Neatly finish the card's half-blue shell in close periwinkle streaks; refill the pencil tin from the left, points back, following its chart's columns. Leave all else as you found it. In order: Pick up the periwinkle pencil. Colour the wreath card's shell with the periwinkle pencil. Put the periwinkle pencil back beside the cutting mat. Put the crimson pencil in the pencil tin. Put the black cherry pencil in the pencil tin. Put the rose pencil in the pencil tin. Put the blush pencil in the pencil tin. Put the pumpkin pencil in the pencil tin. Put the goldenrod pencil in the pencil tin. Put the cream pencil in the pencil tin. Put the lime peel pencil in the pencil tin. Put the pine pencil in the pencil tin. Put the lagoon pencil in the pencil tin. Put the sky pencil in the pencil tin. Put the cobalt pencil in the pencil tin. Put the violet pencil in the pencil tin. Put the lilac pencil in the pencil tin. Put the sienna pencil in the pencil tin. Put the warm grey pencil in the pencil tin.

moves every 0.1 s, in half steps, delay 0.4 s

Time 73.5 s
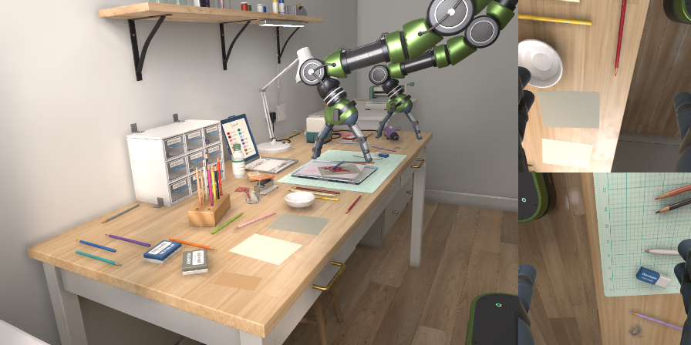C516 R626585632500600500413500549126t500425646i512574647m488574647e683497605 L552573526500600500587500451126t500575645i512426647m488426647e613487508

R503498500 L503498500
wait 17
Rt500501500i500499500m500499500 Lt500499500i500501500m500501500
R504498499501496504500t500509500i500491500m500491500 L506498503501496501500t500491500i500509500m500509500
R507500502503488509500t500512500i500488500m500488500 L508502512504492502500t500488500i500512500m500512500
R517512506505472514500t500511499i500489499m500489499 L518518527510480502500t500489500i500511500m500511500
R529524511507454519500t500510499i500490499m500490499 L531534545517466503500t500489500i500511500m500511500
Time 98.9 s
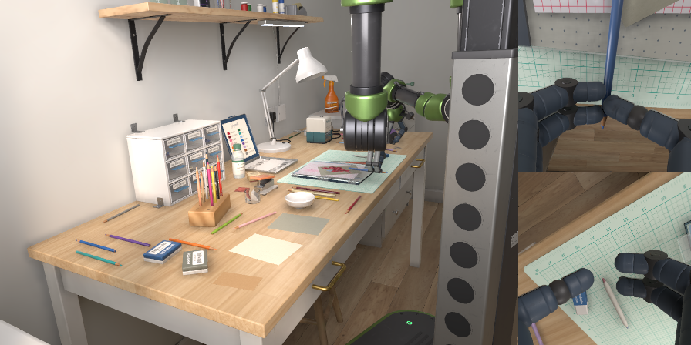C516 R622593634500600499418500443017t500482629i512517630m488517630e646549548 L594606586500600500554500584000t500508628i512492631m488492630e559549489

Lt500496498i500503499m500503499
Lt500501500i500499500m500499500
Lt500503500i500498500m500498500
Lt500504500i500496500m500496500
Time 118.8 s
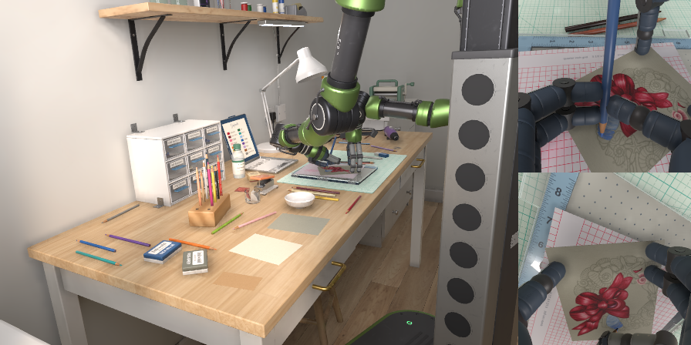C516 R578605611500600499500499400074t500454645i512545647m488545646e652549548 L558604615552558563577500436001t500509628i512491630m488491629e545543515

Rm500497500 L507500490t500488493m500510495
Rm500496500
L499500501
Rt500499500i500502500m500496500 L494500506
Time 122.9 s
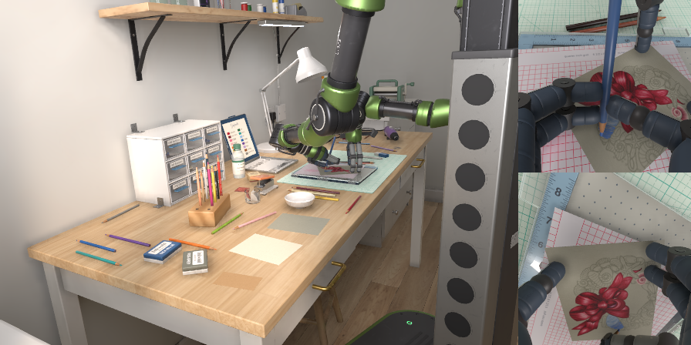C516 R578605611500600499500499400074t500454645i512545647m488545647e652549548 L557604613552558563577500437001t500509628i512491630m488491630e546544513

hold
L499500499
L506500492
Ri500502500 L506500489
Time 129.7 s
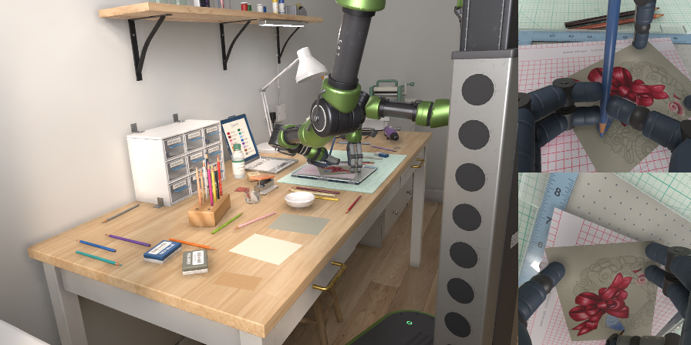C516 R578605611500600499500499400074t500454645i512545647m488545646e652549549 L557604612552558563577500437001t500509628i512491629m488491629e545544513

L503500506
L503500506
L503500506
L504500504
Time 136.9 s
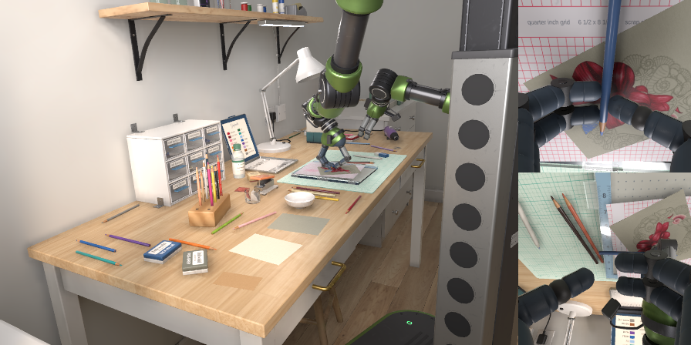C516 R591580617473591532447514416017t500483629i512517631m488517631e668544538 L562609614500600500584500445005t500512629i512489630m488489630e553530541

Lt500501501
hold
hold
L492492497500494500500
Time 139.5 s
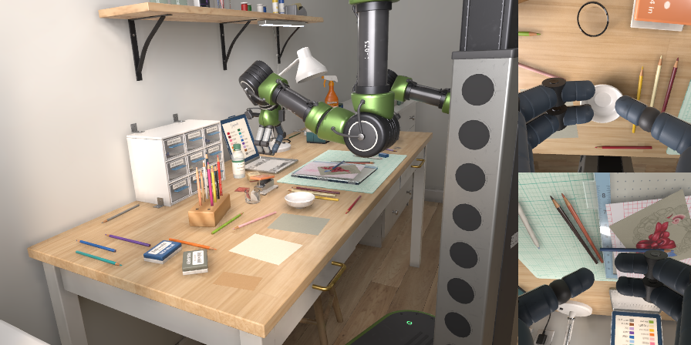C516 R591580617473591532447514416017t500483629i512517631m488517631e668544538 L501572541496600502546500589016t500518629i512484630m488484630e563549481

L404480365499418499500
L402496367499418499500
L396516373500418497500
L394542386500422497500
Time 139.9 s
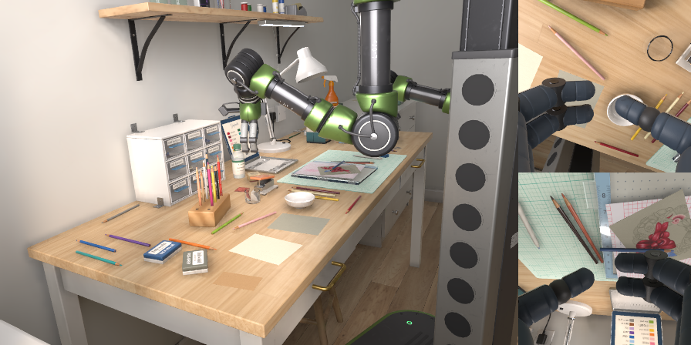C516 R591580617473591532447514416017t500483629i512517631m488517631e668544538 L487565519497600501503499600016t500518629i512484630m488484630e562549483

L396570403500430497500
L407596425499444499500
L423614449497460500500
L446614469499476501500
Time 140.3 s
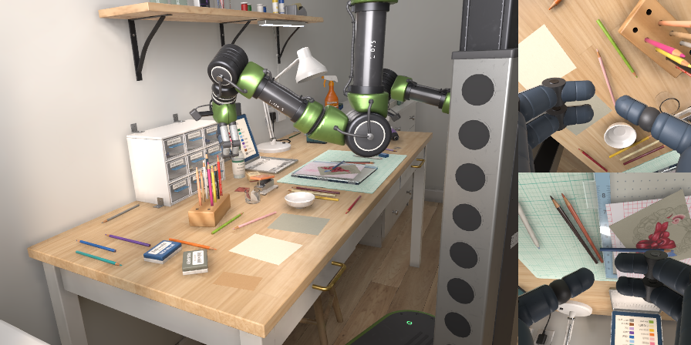C516 R591580617473591532447514416017t500483629i512517631m488517631e668544538 L471565498499600501458499591016t500518629i512484630m488484630e554549484

L465602484
L482576492
L492552497
L499528499
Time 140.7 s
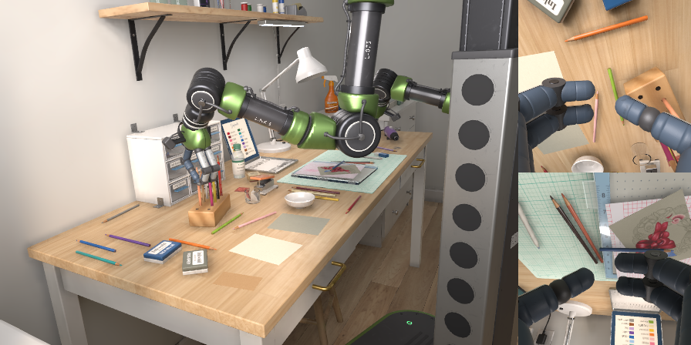C516 R591580617473591532447514416017t500483629i512517631m488517631e668544538 L457580486501600501432500574016t500518629i512484630m488484630e550549483

L500512500499500501500
hold
hold
L503500500
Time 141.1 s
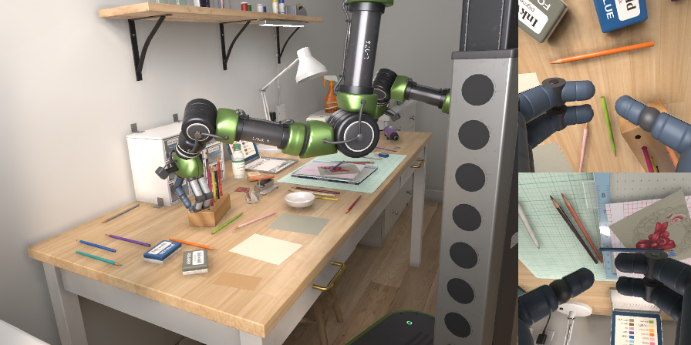C516 R591580617473591532447514416017t500483629i512517631m488517631e668544538 L453593485500600501430500571016t500518629i512484630m488484630e550549483

hold
B500498503
L501498499 B500493511
B500484524
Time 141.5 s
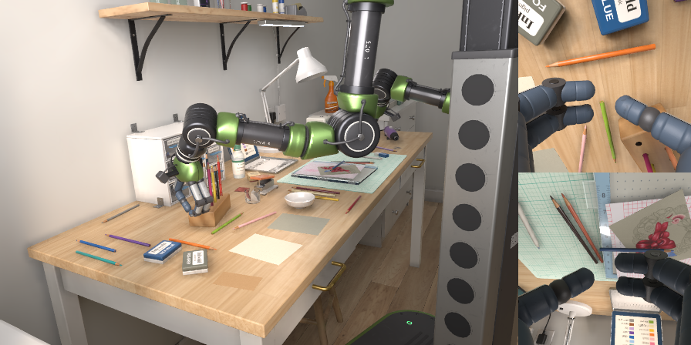C516 R591580617473591532447514416017t500483629i512517631m488517631e668544538 L453594485500600500430500571016t500518629i512484630m488484630e550549483

B500475537
B501467549
B502461558
B502456566
B502452573
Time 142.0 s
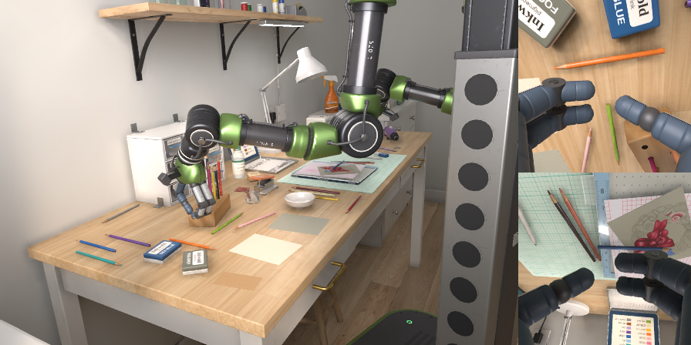C516 R588580618472591531451515414017t500483629i512517631m488517631e671544545 L457594480500600500427500568016t500518629i512484630m488484630e556549483

B503449578
B503447580
B503448579
B503449576
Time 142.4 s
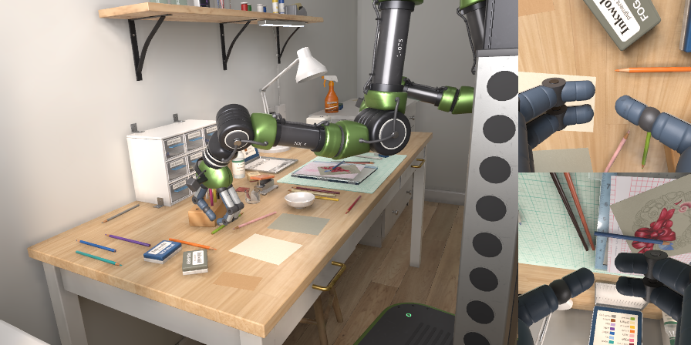C516 R582580624467591526467514407017t500483629i512517631m488517631e675544567 L476594465500600500416500554016t500518629i512484630m488484630e574549485

B503452572
B502457565
B502463556
B501470546
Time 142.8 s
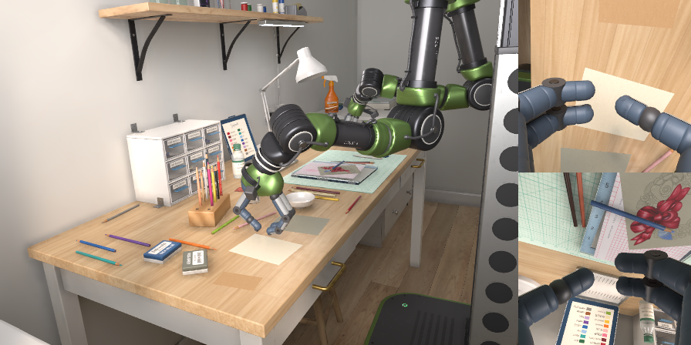C516 R570580629461591517490514402017t500483629i512517631m488517631e674544595 L504594450500600500406500533016t500518629i512484630m488484630e595549492

B500478535
B500486522
B500494509
hold
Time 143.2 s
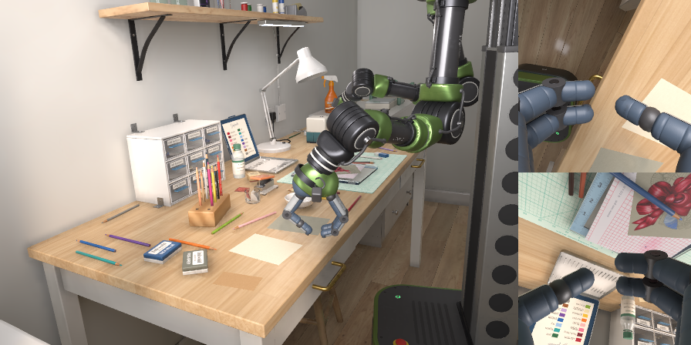C516 R560580632459591510508514401017t500483629i512517631m488517631e669544615 L528593444500600500401500516016t500518629i512484630m488484630e608549500

hold
R503498492494504500500 B500499501
R505500487489512500500
R506512472475526499500
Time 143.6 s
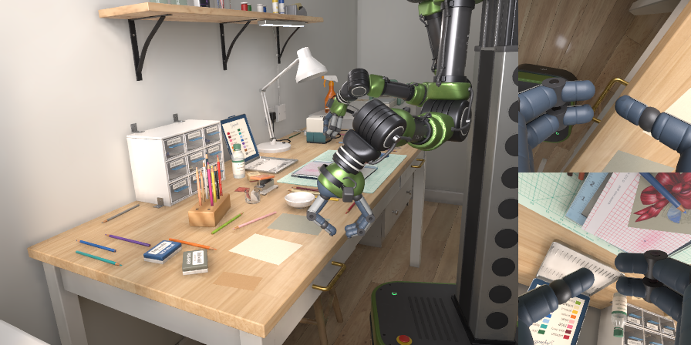C516 R557580632459591508513514402017t500483629i512517631m488517631e667544620 L536594442500600500401500510016t500518629i512484630m488484630e612549502

R505528451462538500500
R503542422450552500500
R497548401445560503500
R490548388443564501500
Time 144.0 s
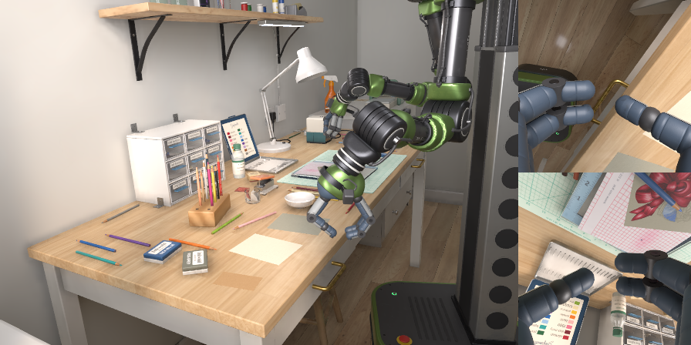C516 R557580630459591506509511401017t500483629i512517631m488517631e666545620 L536594442500600500401500510016t500518629i512484630m488484630e612549502

R485546382446564501500
R480540378448562500500
R478536372452560499500
R478530369455560496500
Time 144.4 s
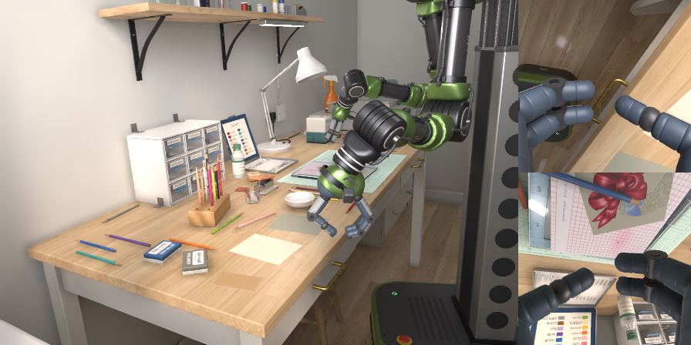C516 R557587617458590493481484403017t500483629i512517631m488517631e660546622 L536594442500600500401500510016t500518629i512484630m488484630e612549503

R479526365458560496500
R481524364461560493500
R487522361462560489500
R491518360465560484500
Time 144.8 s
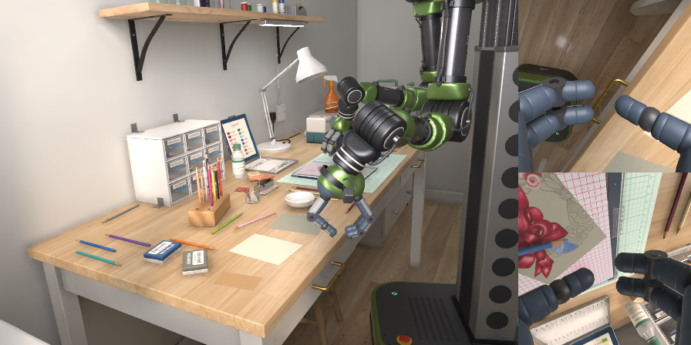C516 R554594597453587484449458425017t500483629i512517631m488517631e650548622 L536594442500600500401500510016t500518629i512484630m488484630e612549502

R496516360467562479500
R504516361471564475500
R512514364475566468500
R520512368480566461500
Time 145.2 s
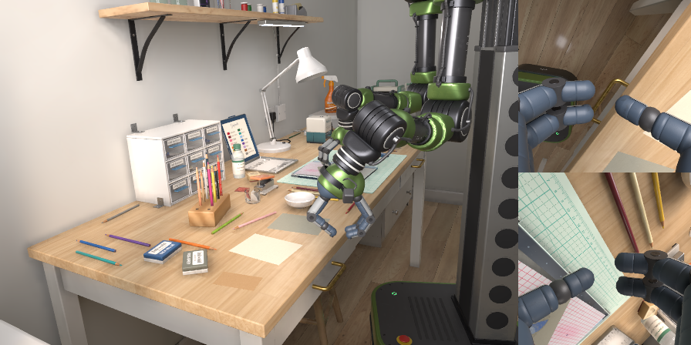C516 R551598574450585482426448457017t500483629i512517631m488517631e639549617 L536594442500600500401500510016t500518629i512484630m488484630e612549502

R527510375484568454500
R531506388490566449500
R534504405496564446500
R530502427501554449500
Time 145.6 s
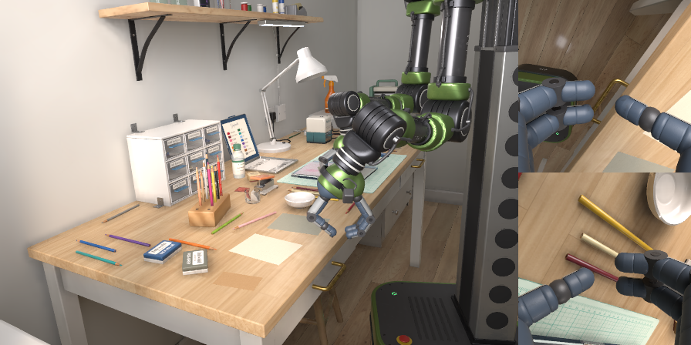C516 R551601551457589487410456495017t500483629i512517631m488517631e627548608 L536594442500600500401500510016t500518629i512484630m488484630e612549503

R525502448504544455500
R519504468504530466500
R512508483503518477500
hold
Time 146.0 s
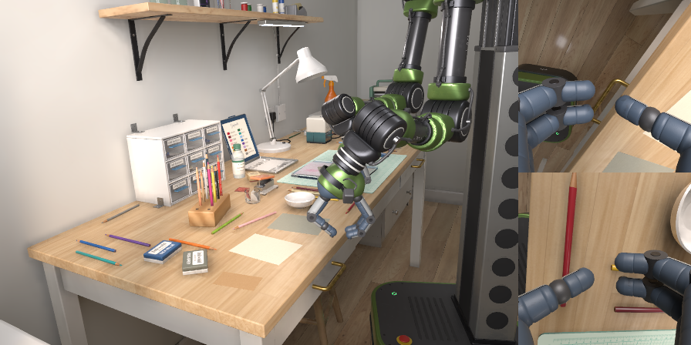C516 R557603533481598495407483531017t500483629i512517631m488517631e615545597 L536594442500600500401500510016t500518629i512484630m488484630e612549503

R504504499502504496500
hold
hold
hold
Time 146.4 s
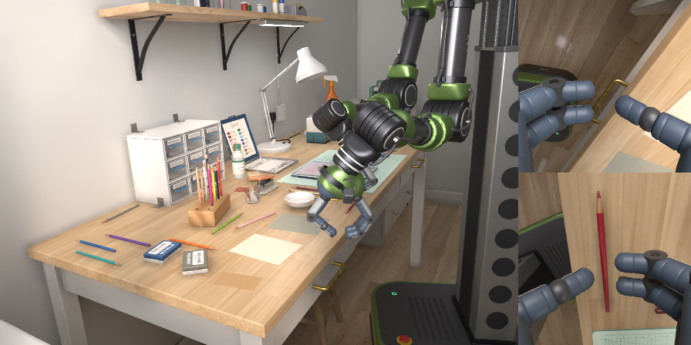C516 R560604528499600500412499547017t500483629i512517631m488517631e610542593 L536594442500600500401500510016t500518629i512484630m488484630e612549503

R501500501
R501504501
R501508504
R501512504
R501514504499498501500
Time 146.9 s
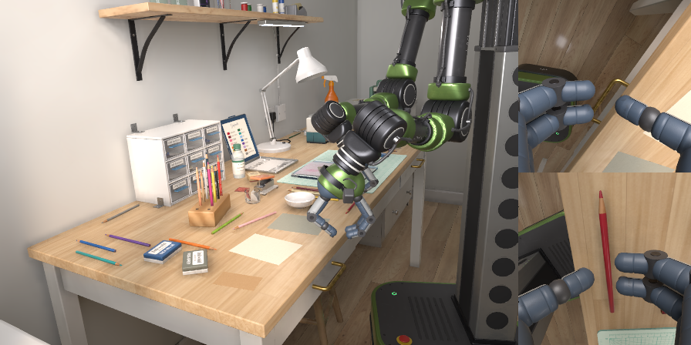C516 R561604528500600500412500548017t500483629i512517631m488517631e610542593 L536594442500600500401500510016t500518629i512484630m488484630e612549503

R503514503
R503514503
R503514503
R503514503
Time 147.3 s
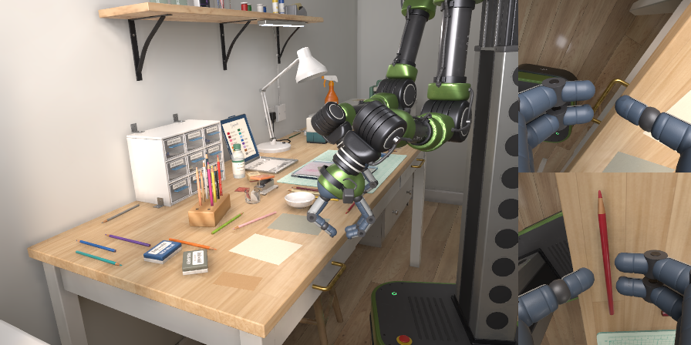C516 R560606528500600500412500548017t500483629i512517631m488517631e610542593 L536594442500600500401500510016t500518629i512484630m488484630e612549503

R503514503
R501512501
R501512501
R501510501
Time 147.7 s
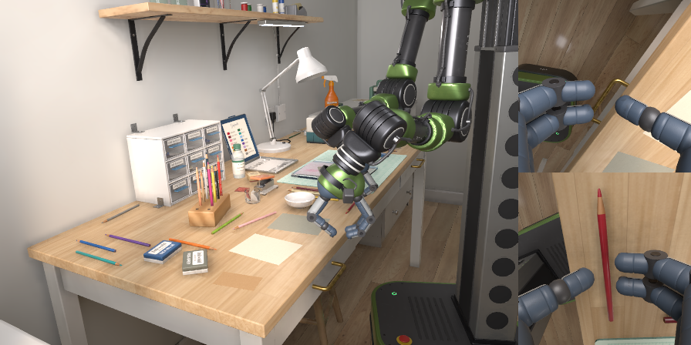C516 R561609528500600500412500547017t500483629i512517631m488517631e610542593 L536594442500600500401500510016t500518629i512484630m488484630e612549503

R501508501
hold
R501504501
hold
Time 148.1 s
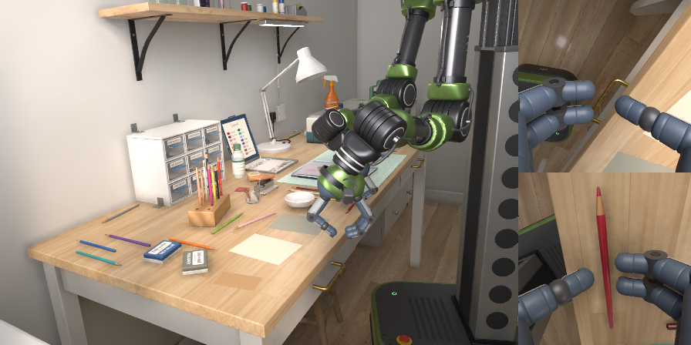C516 R561611529500600500412500547017t500483629i512517631m488517631e610542593 L536594442500600500401500510016t500518629i512484630m488484630e612549503

R501504501
hold
R503504500
hold
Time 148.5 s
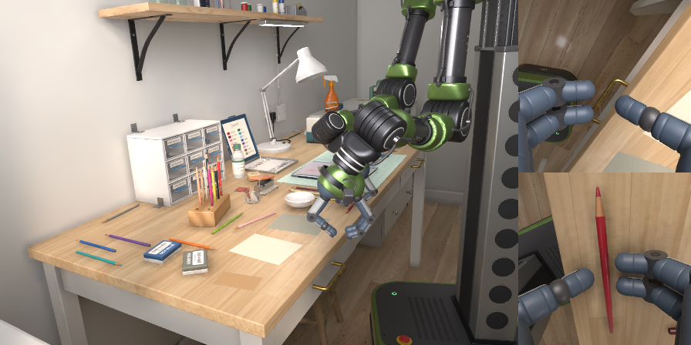C516 R560612529500600500412500547017t500483629i512517631m488517631e610542593 L536594442500600500401500510016t500518629i512484630m488484630e612549503

R503504500
hold
R501504501
R501498501
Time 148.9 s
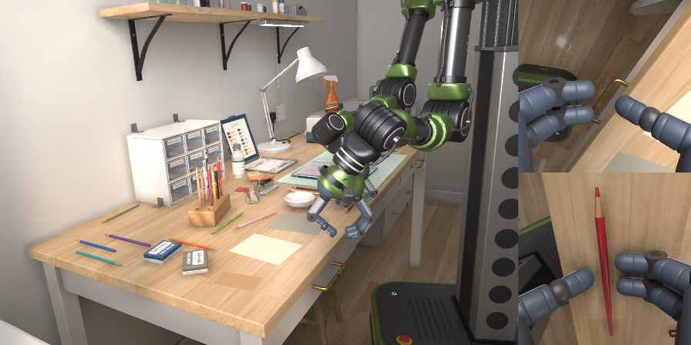C516 R560613528500600500412500547017t500483629i512517631m488517631e610542592 L536594442500600500401500510016t500518629i512484630m488484630e612549503

Rt500499501
hold
Rt500499501
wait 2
R503498503
Rt500504501i500495500m500495500
Rt500505500
R503498503t500506500i500494500m500495500
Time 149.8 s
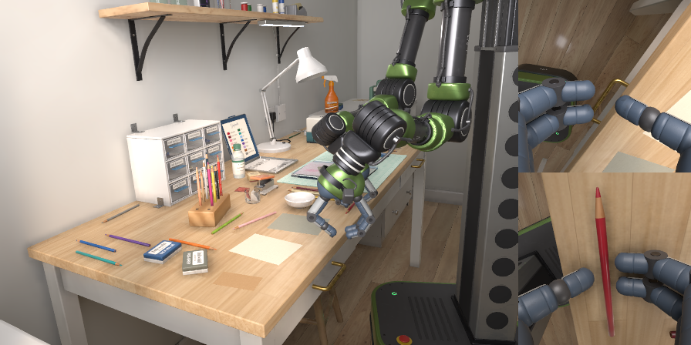C516 R561613528500600500412500547017t500482630i512517631m488517631e610542592 L536594442500600500401500510016t500518629i512484630m488484630e612549503

Rt500506500i500494500m500495500
Rt500506500i500494500m500495500
R501498501t500506500i500494500m500495500
Rt500501499i500499499
R501500501t500504497i500497497m500498498
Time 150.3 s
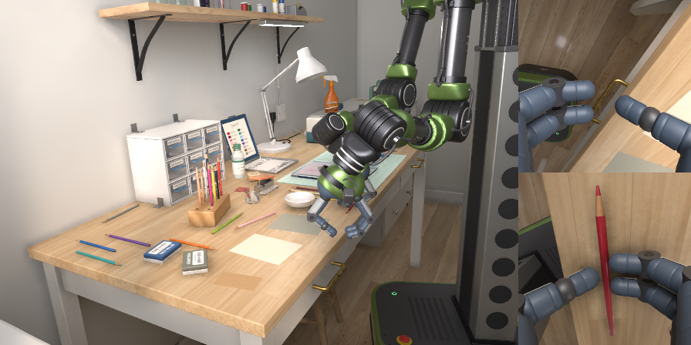C516 R561613529500600500412500547005t500489630i512511631m488511631e610542593 L536594442500600500401500510016t500518629i512484630m488484630e612549503

R501504501
Rt500505498i500496498m500497498
Ri500495498m500496498
hold
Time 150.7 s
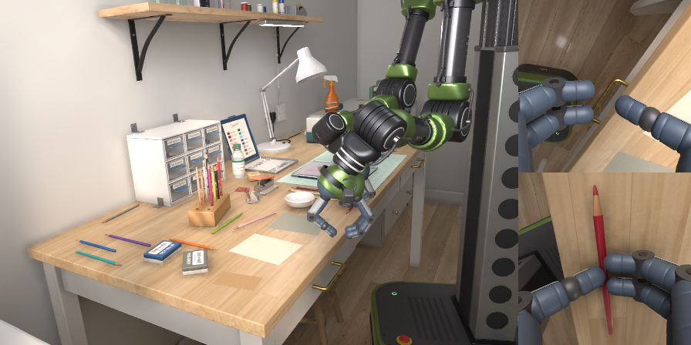C516 R561612529500600500412500547000t500492630i512508631m488508631e610542593 L536594442500600500401500510016t500518629i512484630m488484630e612549503

Rt500504498i500494497m500495497
hold
hold
Rt500506497i500493496m500494497
hold
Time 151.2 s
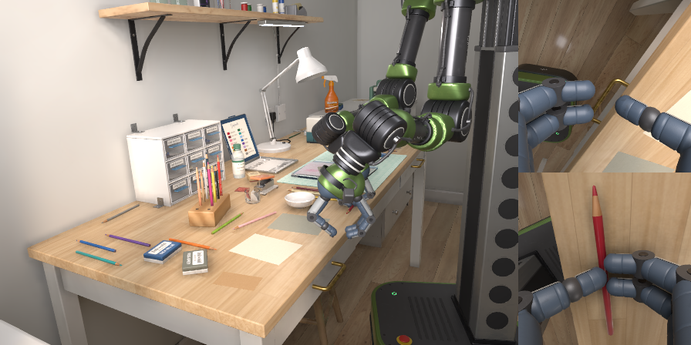C516 R561613529500600500412500547000t500493629i512508631m488508631e610542593 L536594442500600500401500510016t500518629i512484630m488484630e612549503

Ri500492496m500493497
Rt500507496m500492496
hold
Rt500508495i500491495m500492495
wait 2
Rt500509494i500490494m500490494
hold
Rt500510494i500489493
hold
Rt500511494i500488493m500489493
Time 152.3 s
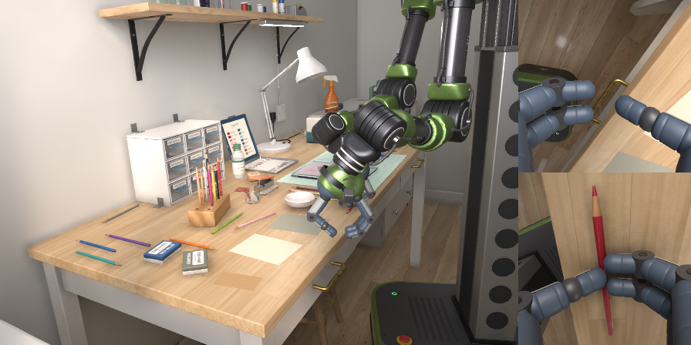C516 R561613529500600500412500547000t500493629i512508631m488508631e610542593 L536594442500600500401500510016t500518629i512484630m488484630e612549503

hold
Rt500512493i500487492m500488492
hold
Rt500513492i500486491m500487491
hold
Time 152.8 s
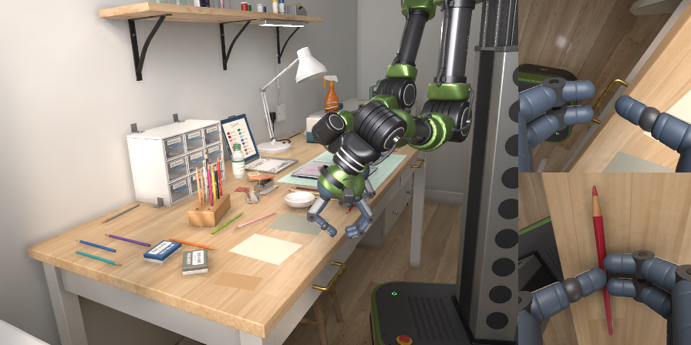C516 R560613529500600500412500547000t500493628i512508631m488508631e610542593 L536594442500600500401500510016t500518629i512484630m488484630e612549503

hold
R504500502
R504496502
R501490501
R501484501
R501474501
R501468501m500490494
R497466508499502499500i500485490m500495498
R487464518499506499500
R466458543497516497500
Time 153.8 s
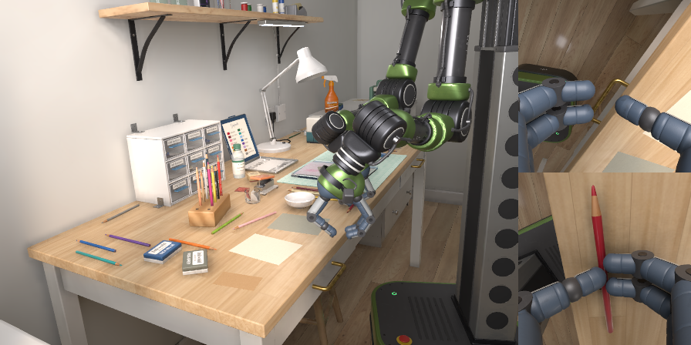C516 R561611529500600500412500547000t500493629i512508631m488502627e610542593 L536594442500600500401500510016t500518629i512484630m488484630e612549503

R447450569496526498500
R428444599490540498500t500513492i500484489m500495497
R416444621487550498500
R410452635486560500500
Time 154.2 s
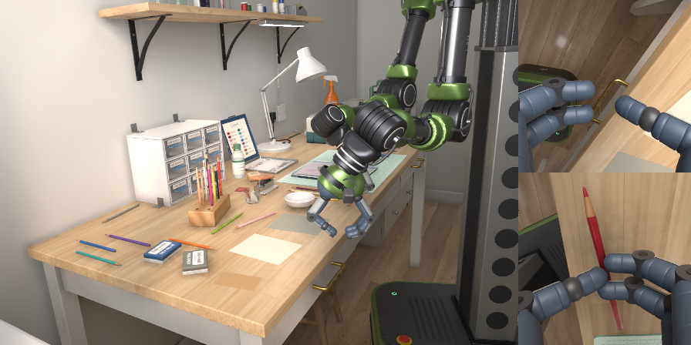C516 R559605530500600499413501549000t500493629i512508632m488501627e610542595 L536594442500600500401500510016t500518629i512484630m488484630e612549503

R412460642487566498500
R414472645484570498500
R417480645486574497500
R421492647486576497500
